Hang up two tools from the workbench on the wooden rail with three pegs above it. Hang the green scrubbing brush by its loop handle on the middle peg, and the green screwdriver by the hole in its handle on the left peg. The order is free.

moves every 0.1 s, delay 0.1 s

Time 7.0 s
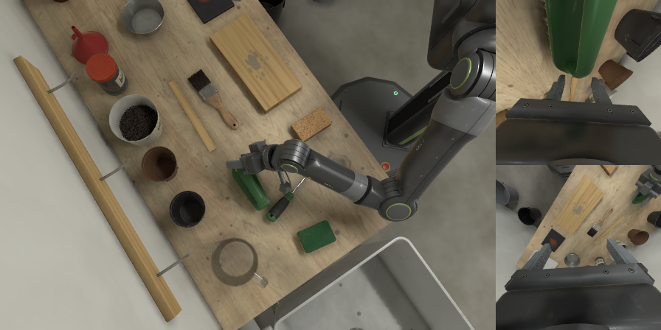C579 R495677384500600500480500402110e559648411 L488769303432573509432442455050e592745273

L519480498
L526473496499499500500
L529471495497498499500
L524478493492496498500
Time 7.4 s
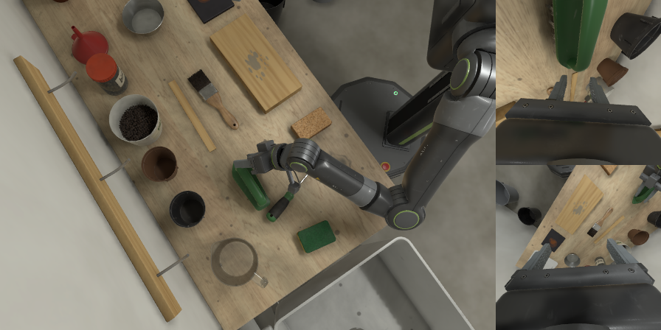C579 R495677384501600500480500402110e559648411 L494762301432573508432442455043e596740266

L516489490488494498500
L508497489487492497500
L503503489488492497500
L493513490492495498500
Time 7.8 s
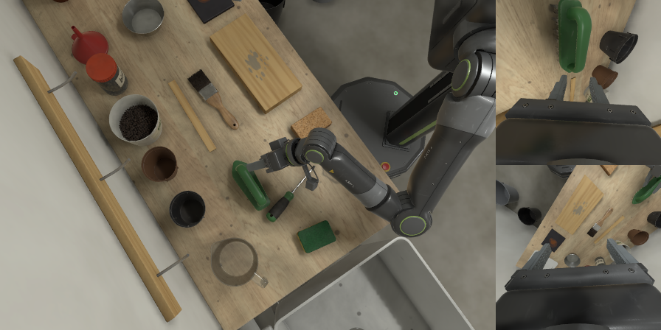C579 R495677384500600500480500402110e559648411 L502756297435575491434438458043e596739265

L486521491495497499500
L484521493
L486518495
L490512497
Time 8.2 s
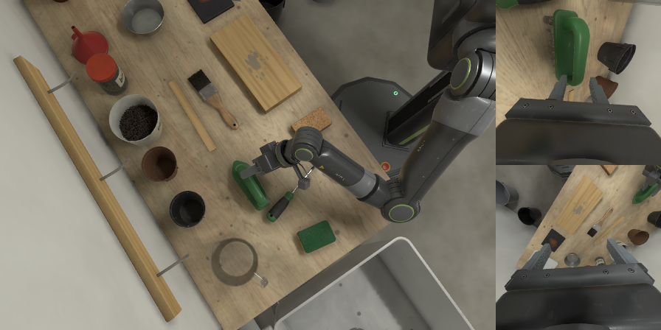C579 R495677384500600500480500402110e559648411 L496764293437575481435436460043e594746273

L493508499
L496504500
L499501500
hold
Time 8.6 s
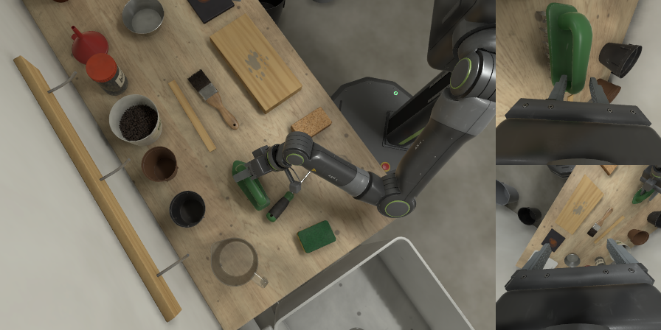C579 R495677384500600500480500402110e559648411 L492769292437575481435436460043e593747276

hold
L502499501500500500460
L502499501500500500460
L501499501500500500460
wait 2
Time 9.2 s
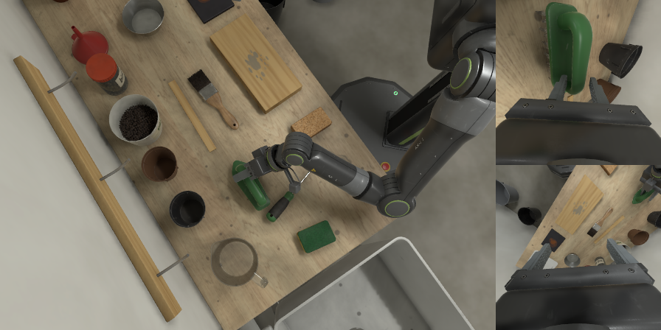C579 R495677384500600500480500402110e559648411 L492769292437575482435436460041e593747276

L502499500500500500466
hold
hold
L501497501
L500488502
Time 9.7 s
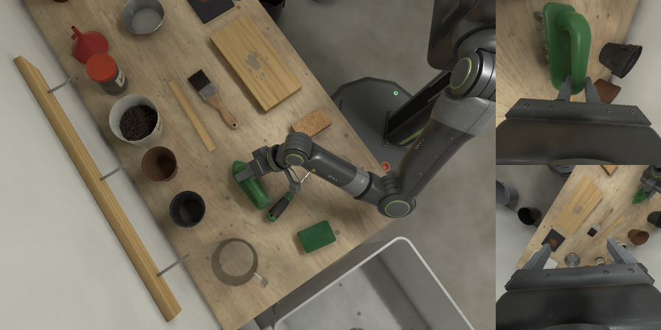C579 R495677384500600500480500402110e559648411 L492769291437575482435436460024e593747275

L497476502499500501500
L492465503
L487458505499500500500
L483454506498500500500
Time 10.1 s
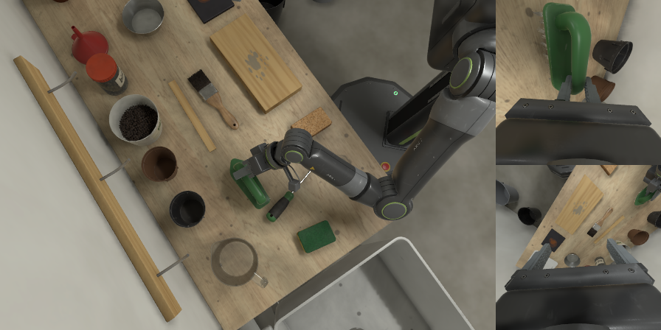C579 R495677384500600500480500402110e559648411 L490760292437575481435435460024e588744274

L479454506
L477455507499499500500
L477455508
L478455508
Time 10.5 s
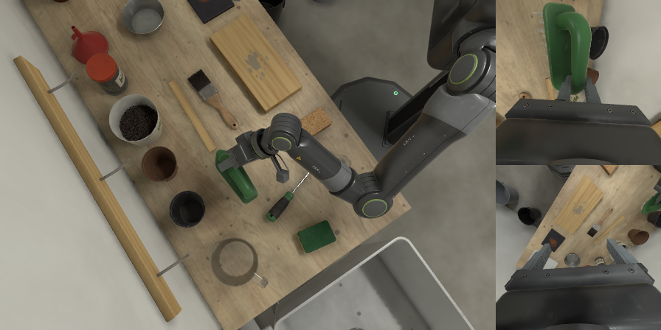C579 R495677384500600500480500402110e559648411 L481741294437575480435435461024e572736276

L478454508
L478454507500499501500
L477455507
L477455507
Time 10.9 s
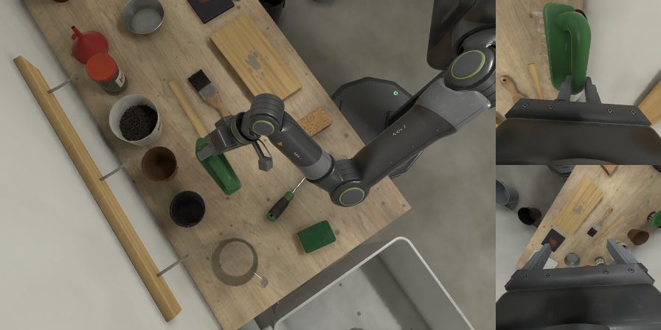C579 R495677384500600500480500402110e559648411 L470721298437575479435435461024e555726282

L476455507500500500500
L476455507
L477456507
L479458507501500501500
